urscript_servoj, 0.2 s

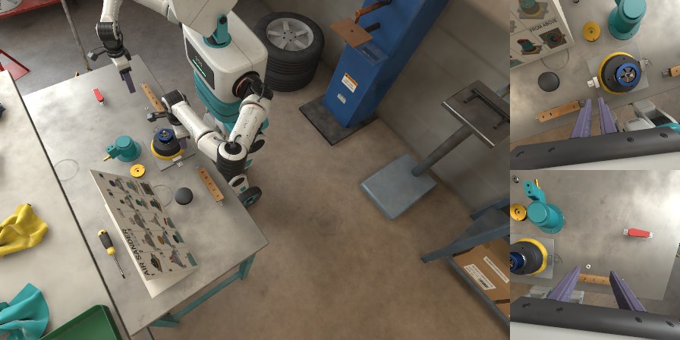R joints 106 57 -95 121 -78 93 -116, 379 -231 168, 0 0 -100, -1 -100 0, 70. L joints 108 42 -101 131 -79 82 76, 319 136 138, 1 -1 -100, -19 -98 1, 16. Torso joints 396. Base. Camera 526 800 1203, -32 -34 -88, -82 56 8
servoj([1.8485, 0.9994, -1.6626, 2.1115, -1.3684, 1.6154, -2.0235]) # right
rq_move(115) # right
servoj([1.8929, 0.7364, -1.7656, 2.2909, -1.3819, 1.4243, 1.3274]) # left
rq_move(224) # left
set_torso([0.396])
set_base([0.000, 0.000, 0.0000])

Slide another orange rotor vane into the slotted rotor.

servoj([1.8491, 0.9982, -1.6628, 2.1120, -1.3689, 1.6163, -2.0219]) # right
servoj([1.8905, 0.9576, -1.8007, 2.3845, -1.4230, 1.4597, 1.2764]) # left
set_base([0.000, 0.000, -0.0002])
